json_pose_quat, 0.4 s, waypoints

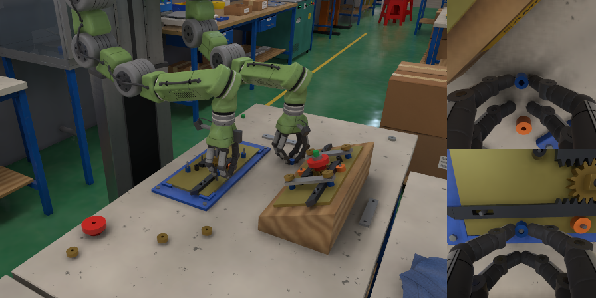R 517 -69 51, 0 0 -100, -34 94 0, 10, tips 19 -13 146, 18 13 146, -18 5 144, -18 -6 144. L 531 191 16, 0 0 -100, -38 -93 0, 15, tips 19 15 146, 18 -16 146, -18 -15 147, -18 14 147. Base. Camera 1236 -671 598, -68 57 -45, 64 77 0
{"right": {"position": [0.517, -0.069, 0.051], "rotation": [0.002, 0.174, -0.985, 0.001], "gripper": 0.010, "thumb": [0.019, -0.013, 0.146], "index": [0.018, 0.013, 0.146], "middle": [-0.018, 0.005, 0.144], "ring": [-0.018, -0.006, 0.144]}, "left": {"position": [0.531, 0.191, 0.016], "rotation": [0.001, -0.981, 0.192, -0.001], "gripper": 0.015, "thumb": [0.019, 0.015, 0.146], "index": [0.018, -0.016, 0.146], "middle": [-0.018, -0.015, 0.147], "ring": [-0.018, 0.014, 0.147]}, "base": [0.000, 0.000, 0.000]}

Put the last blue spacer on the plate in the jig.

{"right": {"position": [0.517, -0.069, 0.042], "gripper": 0.000, "thumb": [0.018, 0.000, 0.140], "index": [0.018, -0.004, 0.138], "middle": [-0.018, -0.006, 0.139], "ring": [-0.018, 0.004, 0.138]}, "left": {"position": [0.531, 0.191, 0.015], "gripper": 0.011, "thumb": [0.019, 0.014, 0.147], "index": [0.018, -0.016, 0.147], "middle": [-0.018, -0.014, 0.146]}}
